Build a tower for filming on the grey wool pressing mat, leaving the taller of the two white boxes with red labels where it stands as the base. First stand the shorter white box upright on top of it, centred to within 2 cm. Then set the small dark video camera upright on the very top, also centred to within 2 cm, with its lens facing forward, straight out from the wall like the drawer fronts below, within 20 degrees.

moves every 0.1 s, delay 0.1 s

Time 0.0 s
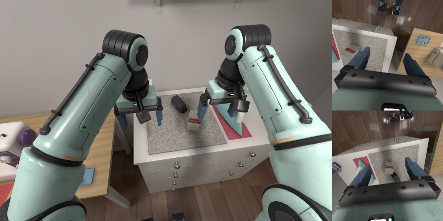C549 R543592323500600500401500486094e553563256 L484591316500600500401500486094e456567255

hold
R500496500e507498502 L500496501e498497501
R500488501e519492506 L500488501e495488502
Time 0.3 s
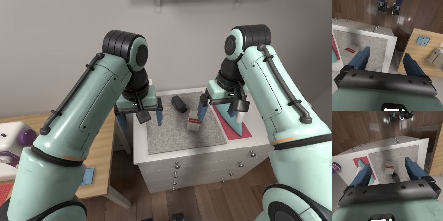C549 R543592323500600500401500486094e553563256 L484591316500600500401500486094e456567255

R500479502e530484511 L500478502501500500500e491477503
R500473504e533478512 L500472503e488468503
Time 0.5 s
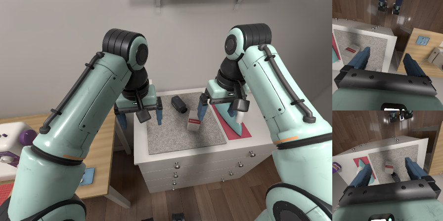C549 R543591324500600500401500486094e555565257 L484591316500600500401500486094e456568256

R500473503501500500500e532475510 L499474503e485464503
R500479500e524479506 L499481501e486470502
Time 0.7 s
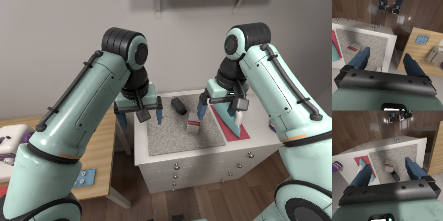C549 R543591324500600500401500486094e560566259 L484591317500600501401500486094e454568256

R500489497500500500500e515487502 L500491497499500500500e489482501
R500498497
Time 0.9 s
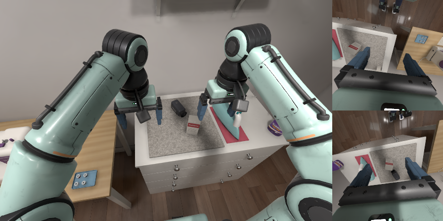C549 R543592324500600501401500486094e565565260 L484591317500600501401500486094e452566256

hold
hold
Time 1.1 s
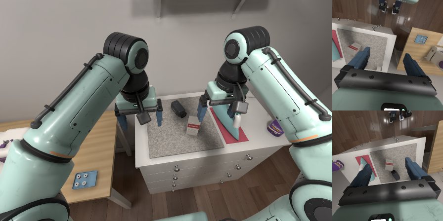C549 R543593323500600500401500486094e567566260 L484593316500600500401500486094e450565256

L500499500
hold
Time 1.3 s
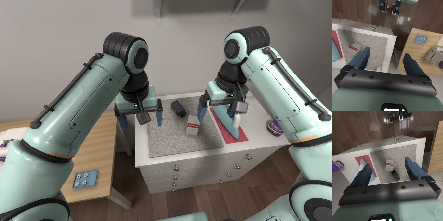C549 R543593324500600500401500486094e567566260 L484592316500600500401500486094e450565257

hold
R500502502501501500500 L497500499
